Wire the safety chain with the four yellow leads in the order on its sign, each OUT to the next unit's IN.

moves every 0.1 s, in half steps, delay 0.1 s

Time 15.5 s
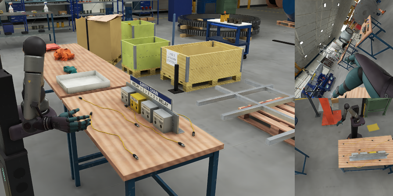C522 R424646568583487554554498416096t515488623i521606624m504606625r487607622l472604602e374574588

B526534464
B524531468
B522528471
B519525474
B517522477
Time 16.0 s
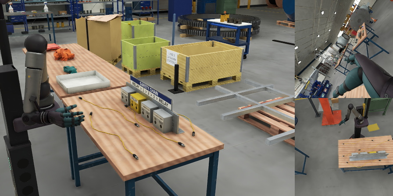C522 R417646579589487543543498410096t515488623i521606624m504606625r487607622l472604602e369574606

B514519480
B511515484
B509512488
B506508492
B504505495
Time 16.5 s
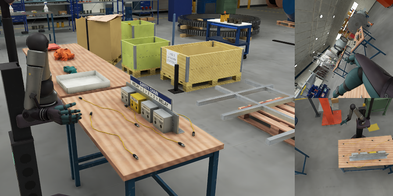C522 R414646584592487538538498407096t515488623i521606624m504606625r487607622l472604602e368574615

hold
hold
hold
hold
Ri499500500m500490500r500497501
Ri497500500m500466493r500476499l501488505
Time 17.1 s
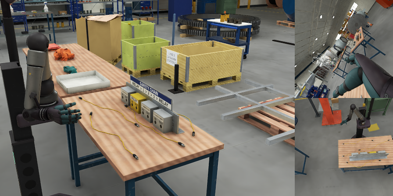C522 R414646585592487537537498407096t515488623i521606624m504606625r487607622l472604602e368574616

Ri495500500m501445471r501442481l505457504
Ri495500500m502451457r502440455l507438480
Rm501474462r503463450l505451456
Rl503479458
Rm501498493
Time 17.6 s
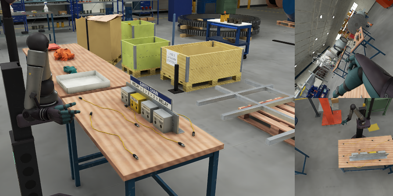C522 R414646585592487537537498407072t515488623i515605624m505545585r489540581l478541585e368574616

Rm501500495l500501492
Rr500500498l500501497
R500500504t500506502i500488502m500500497r500501496l500500497
R503506516496494502500t500512502i500483502
R507512536493488503500t500511501i500485501
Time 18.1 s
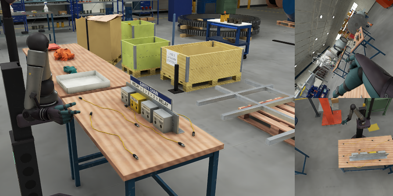C522 R414646585592487537537498407069t515489623i515602624m506544575r490540568l479539560e368574616

R513524566488478507500t500511500i500489500
R519534592482470510500t500509500i500489500
R524544614477464512500t500510500i500496500
R527548625473460514500t500510500i500496500
R528550634473456514500t500509500i500497500
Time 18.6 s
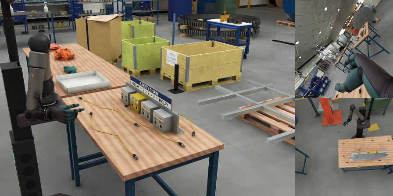C522 R416651597587495550549493413041t515507625i515581626m506543574r490540566l479539559e371575615

R528550638473454514500i501488499m500500499r500500499l500500499
R528550638473454514500t500502500i500498500m500501500r500499500l501500500
R528550638471454514500t500507499i500493499m500500499r500499500
R530550637471454514500t500500499i500505500m500500501r500500501l500500501
R531550639471454514500t500499500i500504500
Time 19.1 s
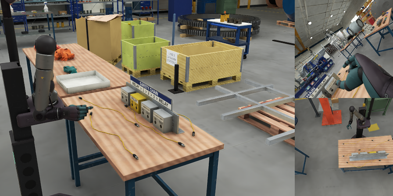C522 R421661623569512572573484433028t515516625i515575625m506544574r490540566l479539559e378577616

R531550639471454514500
R531552639473456514500
R529552640473456514500
R530552642471456514500
R528550642471456514500
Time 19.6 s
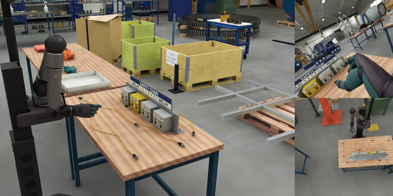C522 R426672650543532584590482460031t515515625i515578625m506544575r490540566l478539560e388577623

R529550644471456514500
R525550646471456514500
R525550646471456514500
R521550647473458514500
R519550648472460512500
